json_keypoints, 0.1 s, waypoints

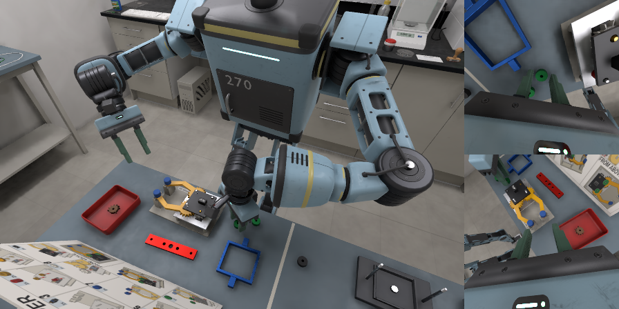R 458 -176 157, 21 57 -79, 94 -34 0, 42. L 436 127 25, 0 0 -100, -54 -84 0, 33. Base. Camera 750 276 618, -63 -34 -70, -48 88 1
{"right": {"points": [432.6, -244.2, 252.0, 428.7, -165.0, 156.8, 487.1, -186.4, 156.9]}, "left": {"points": [436.1, 126.5, 145.4, 422.2, 104.5, 25.3, 450.6, 149.3, 25.5]}, "base": [0.0, 0.0, 0.000]}

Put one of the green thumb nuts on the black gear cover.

{"right": {"points": [433.3, -244.6, 251.8, 429.4, -165.4, 156.6, 487.8, -186.7, 156.7]}, "left": {"points": [435.6, 127.3, 135.4, 422.2, 105.0, 15.4, 450.6, 148.7, 15.4]}, "base": [0.3, -0.3, 0.000]}
